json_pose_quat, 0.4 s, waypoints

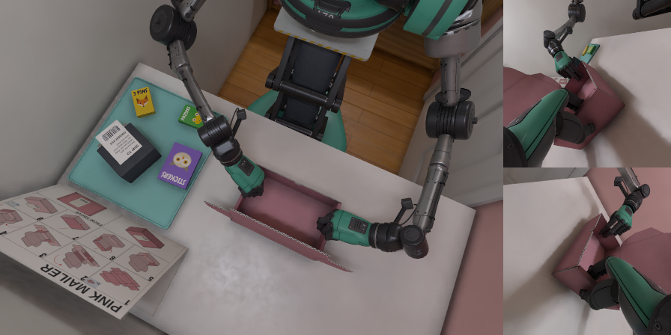R 518 -34 843, 31 -3 -95, 9 100 -1, 3, tips 16 38 124, 25 56 125, 7 57 125, -10 43 56, -22 41 51. L 536 204 841, 25 -29 -92, 16 95 -26, 4, tips 16 -34 124, 25 -53 126, 5 -53 124, -10 -43 56, -22 -42 50. Base. Camera 689 59 1696, -26 -12 -96, -39 92 -1
{"right": {"position": [0.518, -0.034, 0.843], "rotation": [0.157, 0.043, 0.987, -0.011], "gripper": 0.003, "thumb": [0.016, 0.038, 0.124], "index": [0.025, 0.056, 0.125], "middle": [0.007, 0.057, 0.125], "ring": [-0.010, 0.043, 0.056], "little": [-0.022, 0.041, 0.051]}, "left": {"position": [0.536, 0.204, 0.841], "rotation": [0.138, 0.063, 0.978, -0.140], "gripper": 0.004, "thumb": [0.016, -0.034, 0.124], "index": [0.025, -0.053, 0.126], "middle": [0.005, -0.053, 0.124], "ring": [-0.010, -0.043, 0.056], "little": [-0.022, -0.042, 0.050]}, "base": [0.000, 0.000, 0.000]}

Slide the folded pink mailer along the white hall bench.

{"right": {"position": [0.516, -0.035, 0.843], "rotation": [0.158, 0.043, 0.986, -0.012], "gripper": 0.000, "thumb": [0.019, 0.066, 0.110], "index": [0.021, 0.041, 0.118], "middle": [0.005, 0.042, 0.118], "ring": [-0.010, 0.044, 0.055], "little": [-0.021, 0.040, 0.052]}, "left": {"position": [0.534, 0.204, 0.842], "rotation": [0.140, 0.063, 0.978, -0.142], "gripper": 0.000, "thumb": [0.015, -0.062, 0.112], "index": [0.021, -0.042, 0.122], "middle": [0.005, -0.034, 0.111]}, "base": [0.005, -0.001, -0.003]}
